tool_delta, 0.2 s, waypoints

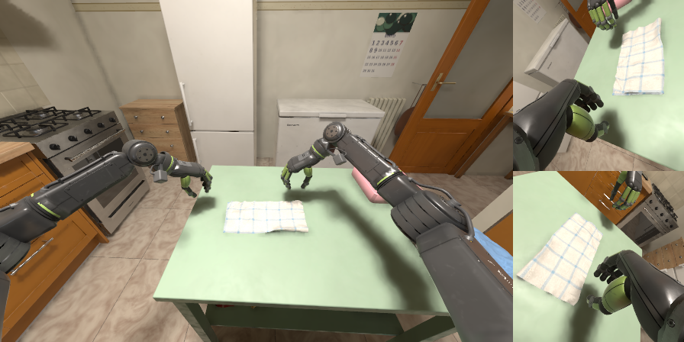R 147 415 485, 2 100 1, -100 2 4, 36, tips 15 21 124, 21 72 125, 4 72 125, -13 73 122, -28 75 110. L -199 409 444, 5 100 4, -81 6 -58, 29, tips 16 -27 124, 21 -69 125, 4 -72 125, -12 -73 121, -28 -75 109. Base. Camera 1309, 0 58 81, 100 0 0

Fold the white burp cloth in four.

R505531500500500500501t500500500m500500500r500500500l500500500 L533496504498501516506t500505500i500498500m500499500r500500500l500500500 B500500500
